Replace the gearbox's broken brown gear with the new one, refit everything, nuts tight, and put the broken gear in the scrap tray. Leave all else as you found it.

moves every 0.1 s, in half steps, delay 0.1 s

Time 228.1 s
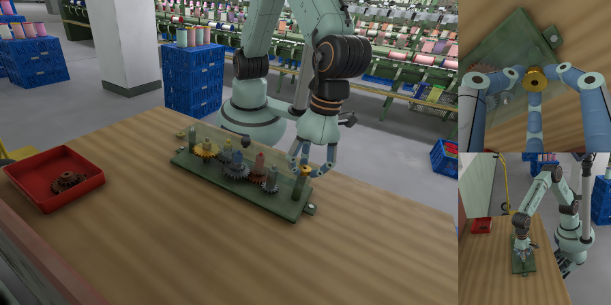C533 R552582365500600501466500406025t500480646i518510646m482510646e529481439

R499500498499610498500
R500498500499610498500
R500498500500610500500
R500500500500606500500
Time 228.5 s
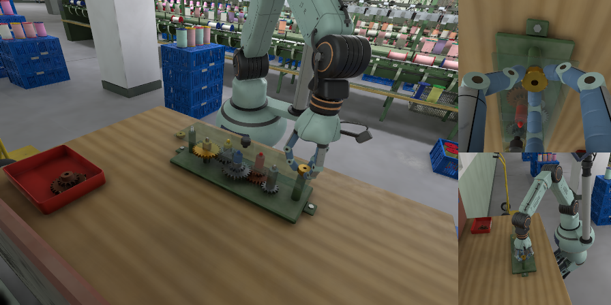C533 R552582365500600500408500462025t500480646i518510646m482510646e528481439

R500498500498610501500
R500498500498608501500
R500500500500600500500
R500498500500564500500
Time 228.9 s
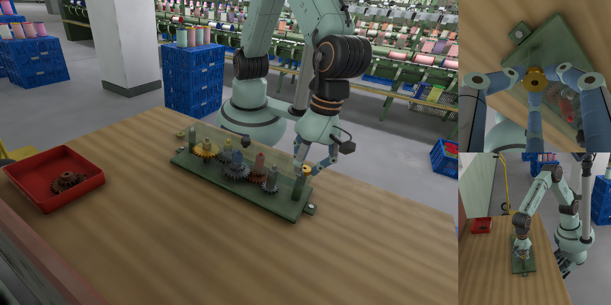C533 R552582365500600500408500540025t500480646i518510646m482510646e528481439

R500498500500524500500
hold
hold
hold
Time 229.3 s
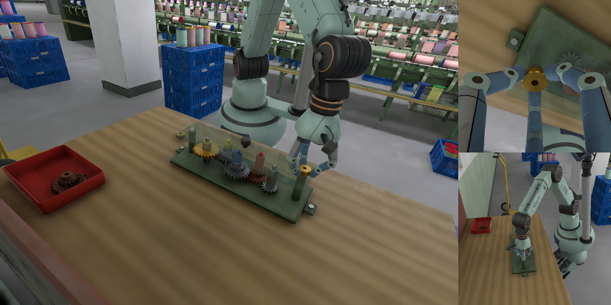C533 R552582365500600500418500557025t500480646i518510646m482510646e528481439

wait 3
R500498500500498500500t500511495i486493493m513491493
R500498500500496500500t500499500i499500500m501500500
R500498500500494500500t500498500i502501500m498501500
R500498500500484500500t500496500i504502500m497502500
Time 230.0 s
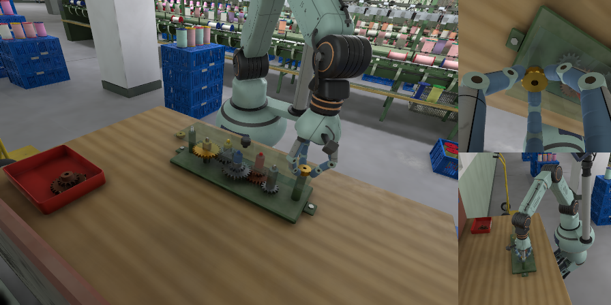C533 R552582365500600500416500555029t500478646i519511646m480511647e528481439

R500498500500448500500t500496500m497502500
R500500500500412500500i503501500
R500500500500394500500m498501500
R500500500500390500500t500499500i501501500
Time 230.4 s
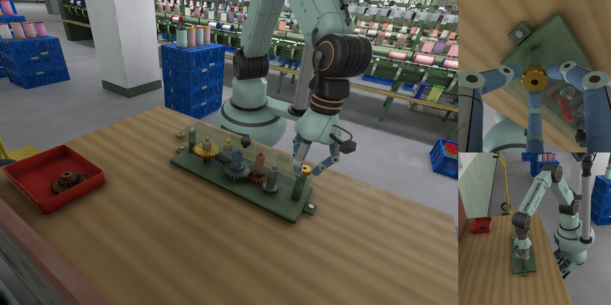C533 R552582365500600500400500502036t500474646i522513646m478513647e528481439

R500500500500388500500t500499500i501501500
R500500500500390500500t500499500
R500500500500390500500
R500500500501390502500
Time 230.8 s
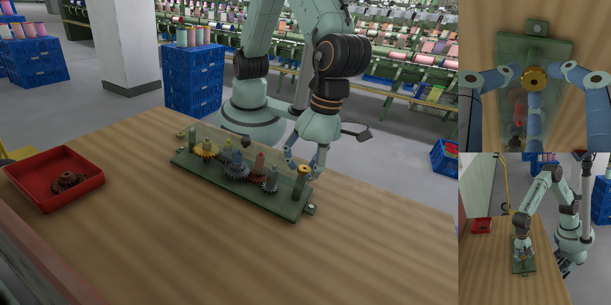C533 R552582365500600499431500427038t500473647i523513646m477513647e528481440

R500500500501390502500
R500500500502388499500
R500500500502388499500
R500500500500390500500
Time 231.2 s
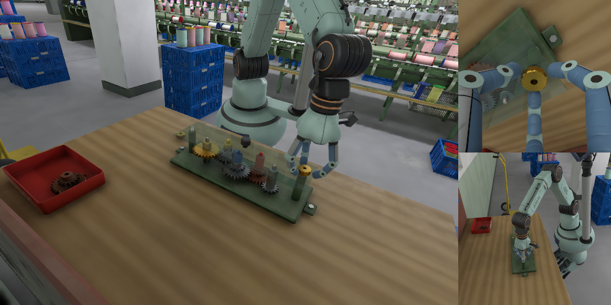C533 R552582365500600500508500400038t500473647i523513646m477513647e528481439

R500500500500390500500
R500500500500390500500
R500500500500392500500
R500500500500390500500
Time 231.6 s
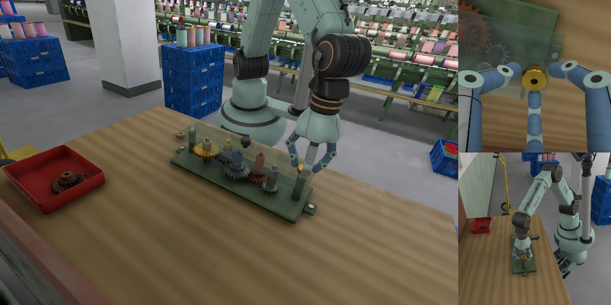C533 R552582365500600500578500438038t500473647i523513646m477513647e528481439

R500500500500388500500
R500500500501390502500
R500500500501390502500
R500500500500388500500
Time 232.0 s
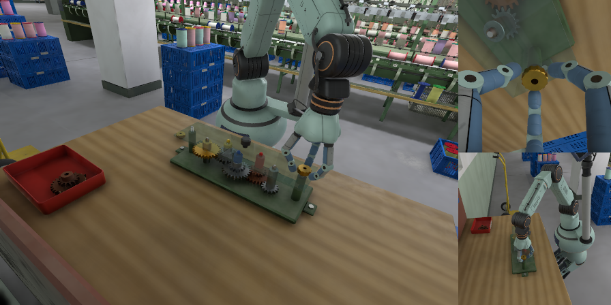C533 R552582365500600501599500517038t500473647i523513646m477513647e529481439

R500500500499392498500
R500500500500390500500
R500500500500390500500
R500500500500388500500
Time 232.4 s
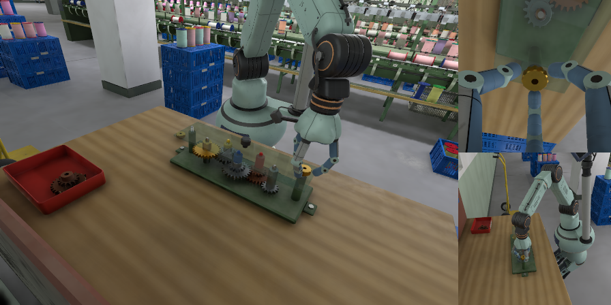C533 R552582365500600500555500584038t500473647i523514646m477513647e528481439

R500500500500388500500
R500500500500396500500
R500500500500436500500
R500500500500478500500
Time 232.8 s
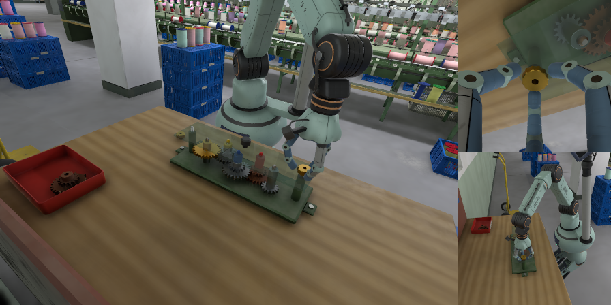C533 R552582365500600500489500599038t500473647i523514646m477513647e528481439

hold
hold
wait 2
R500502500
hold
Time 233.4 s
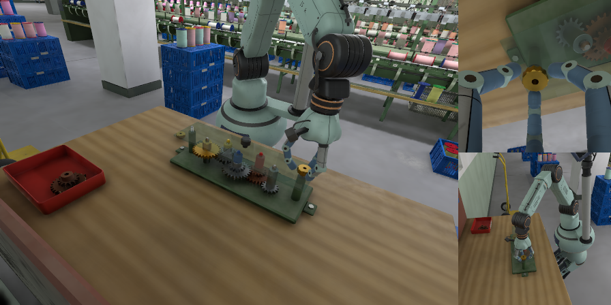C533 R552582365500600500487500599038t500473647i523514646m477513647e528481439

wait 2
Rt500505500i497498500m504498500
R500500500500502500500
R500500500500504500500t500505500i497498500m504498500
R500500500500506500500t500505500i497498500m505497500
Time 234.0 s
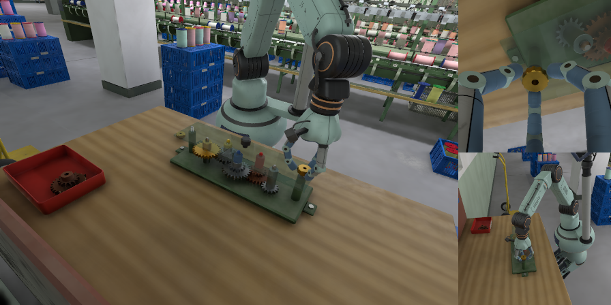C533 R552582365500600500488500599031t500477647i521512646m480512647e528481439

R500500500500512500500t500501500i497498500
R498500501500524500500i499500500m501499499
R498500501500556500500t500509496i490495495m511493494
R499502498500590500500t500517492i481490489m520488488
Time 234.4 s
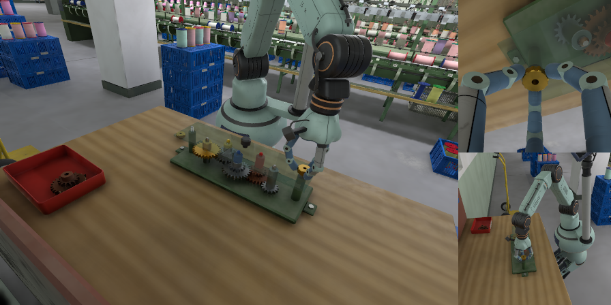C533 R552582365500600500503500600029t500478647i520511647m481511647e528481439

R499502498500608500500t500517492
R500500500500608500500t500517492i481489490m520486488
R500498500500608500500t500518491i479488488m522484486
R500500500500610500500t500520490i476487486m524483484
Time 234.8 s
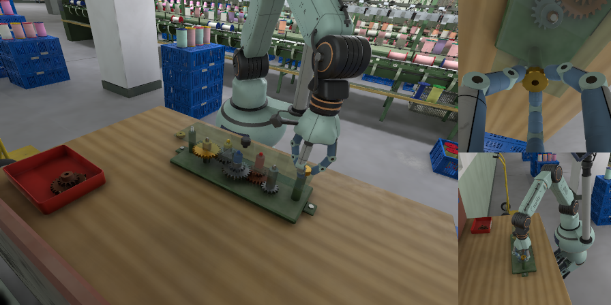C533 R552582365500600500573500568025t500480646i518510645m483511646e528481439

R500500500500608500500
R500498500500610500500
R500498500500610500500
R500500500500608500500
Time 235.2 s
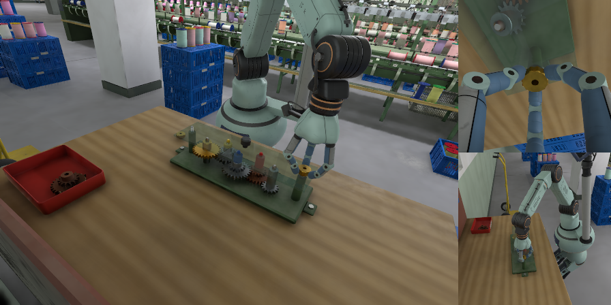C533 R552582365500600500600500492025t500480646i518510645m483511646e528481439

R500500500500608500500
R500498500500608500500
R500498500500608500500
R500500500500610500500
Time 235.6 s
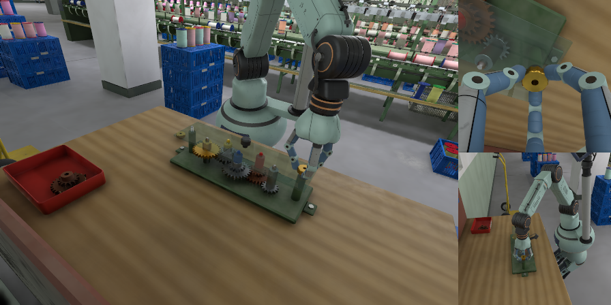C533 R552583365500600500562500422025t500480646i518510645m483511646e528481439

R500500500500608500500
R502498499500608500500t500521489m523483484
R502500499499610498500
R499500498497608500500
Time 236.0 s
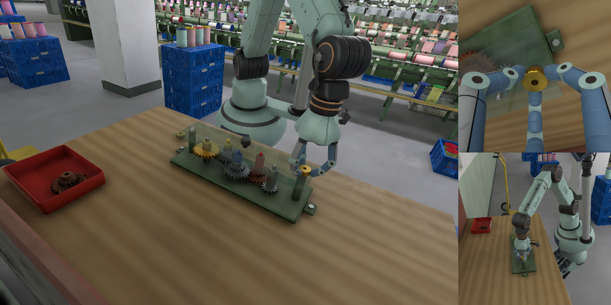C533 R552583365500600500485500401025t500480646i518510645m483510646e528481439

R499498498500608500500
R500498500500608500500
R499500498500610500500
R499500498498608501500
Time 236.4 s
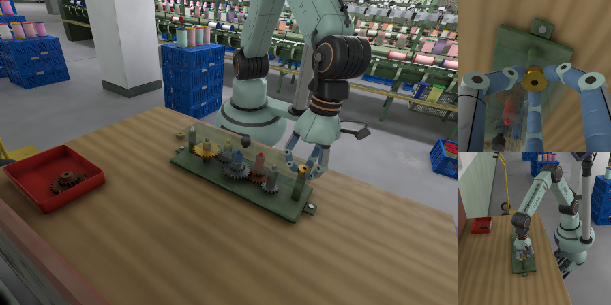C533 R552583365500600500417500444025t500480646i518510645m482510646e528481439

R500498500498608501500
R500498500500610500500i478487487m524483484
R499500498499608498500
R499500498498604501500
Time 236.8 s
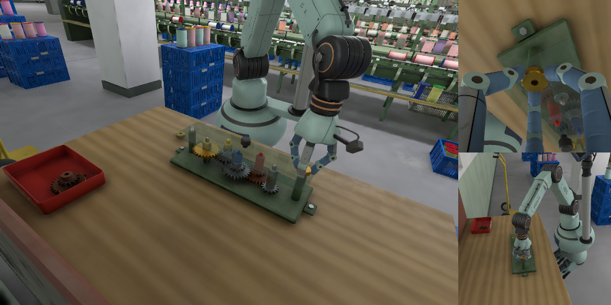C533 R552583365500600500402500522025t500480646i517510645m482510646e528481439

R500498500500564500500
R500500500500522500500
hold
hold
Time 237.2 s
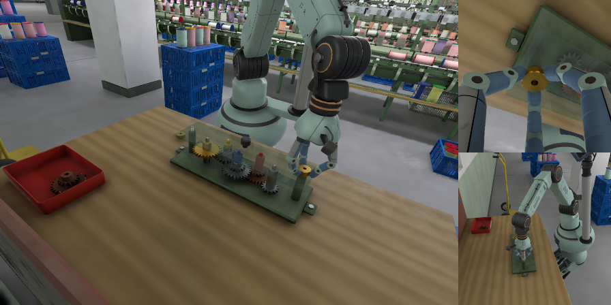C533 R552583365500600500418500557025t500480646i517510645m482510646e528481439

R499498498500498500500t500516493i483489491m519487489
R499498498500496500500t500506498i494496498m507495497
R500500500500494500500t500499500i501500500m499500500
R500500500500484500500t500497500i503501500m498502500
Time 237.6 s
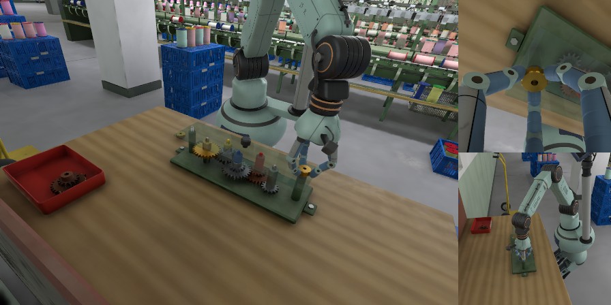C533 R552583365500600500417500555026t500479647i518511646m481510647e528481439

R500500500500448500500t500496500i504502500m497502500
R500500500500412500500
R500500500500394500500
R500500500500390500500t500499500m498501500
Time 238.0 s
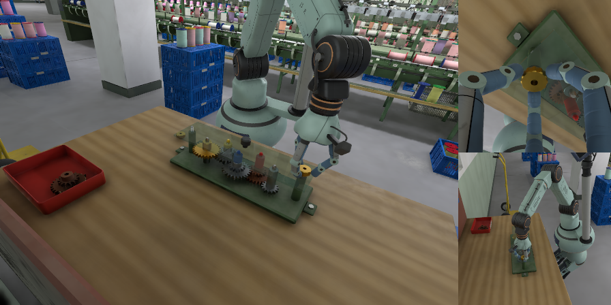C533 R552582365500600500401500511034t500475647i521513646m478512647e528481439

R500500500500392500500t500499500i501500500
R500500500500388500500t500498500m499501500
R500500500500390500500i501501501
R500500500501390502500
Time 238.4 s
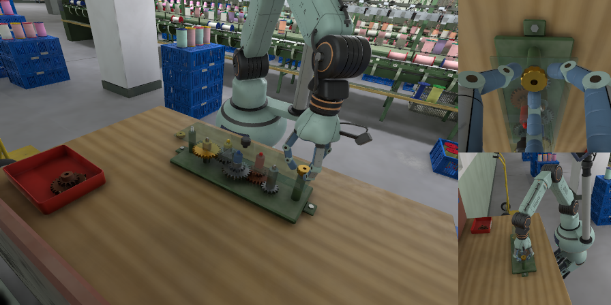C533 R552582365500600500425500434037t500473647i522513646m477513647e528481439

R500500500501392502500
R500500500500388500500
R500500500502390499500
R500500500500390500500
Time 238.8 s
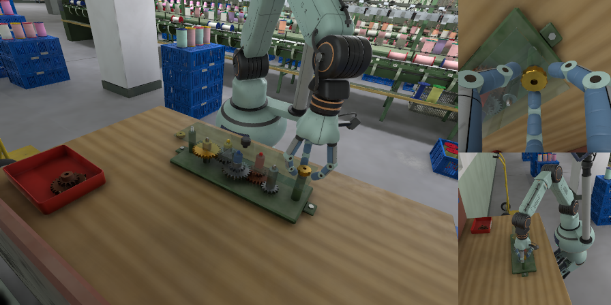C533 R552582365500600500497500400038t500473647i523514647m477513647e528481439

R500502500500390500500
R500500500501390502500
R500500500501392502500
R500500500500390500500
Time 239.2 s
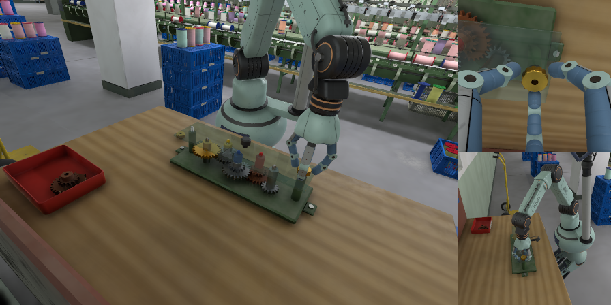C533 R552582365500600500572500431038t500473647i523514647m477513647e529481439

R500500500500390500500
R500500500500392500500
R500500500500388500500
R500500500500390500500
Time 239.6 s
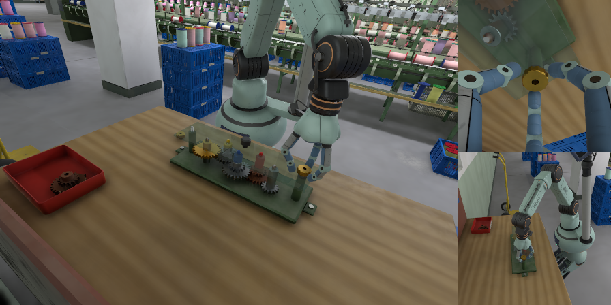C533 R552583365500600500600500506038t500473647i523514647m477513647e528481439

R500500500501390502500
R500500500501390502500
R500500500500390500500
R500500500500390500500
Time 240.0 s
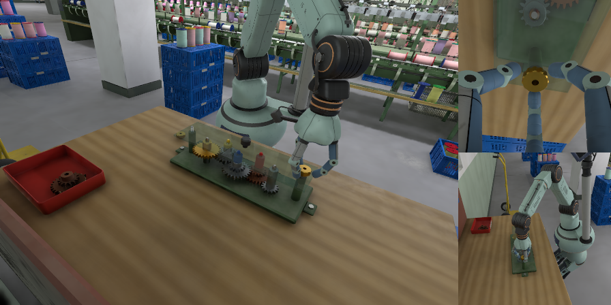C533 R552583365500600500563500578038t500473647i523514647m477513647e528481439

R500500500500390500500
R500500500500398500500
R500500500500438500500
hold
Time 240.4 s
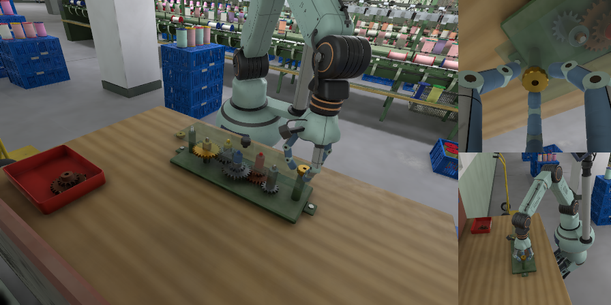C533 R552583365500600500491500600038t500473647i523514647m477513647e528481439

hold
R500500500500500500500
hold
Rt500505500i495497500m505497500
hold
R500500500500502500500t500505500i495497500
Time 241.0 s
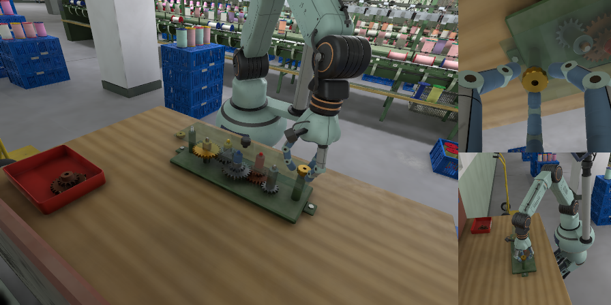C533 R552583365500600500487500599034t500475647i521513647m479512647e528481439

R500500500500504500500t500503499i495497498m505497498
R500500500500506500500t500513494i483490490m518490490
R500500500500512500500t500519490i476486484m525486484
R500500500500524500500i477487485m524487485
